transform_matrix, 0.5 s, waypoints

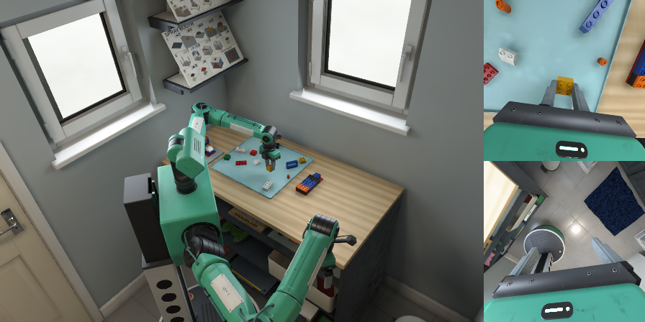R 447 -366 271, 0 0 -100, 0 -100 0, 110. L 482 447 73, 0 1 -100, 50 -87 -1, 30. Base. Camera 122 -1094 1374, 11 78 -62, 98 -20 -8
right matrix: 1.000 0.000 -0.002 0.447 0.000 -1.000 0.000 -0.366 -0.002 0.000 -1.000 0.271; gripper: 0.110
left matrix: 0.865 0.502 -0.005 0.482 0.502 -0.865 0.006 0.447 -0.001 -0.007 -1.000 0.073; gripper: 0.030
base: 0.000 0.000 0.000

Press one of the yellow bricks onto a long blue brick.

right matrix: 1.000 0.000 -0.002 0.447 0.000 -1.000 0.001 -0.366 -0.002 -0.001 -1.000 0.271
left matrix: 0.820 0.572 0.004 0.601 0.572 -0.820 0.001 0.355 0.004 0.001 -1.000 0.073; gripper: 0.018
base: 0.000 0.000 -0.001
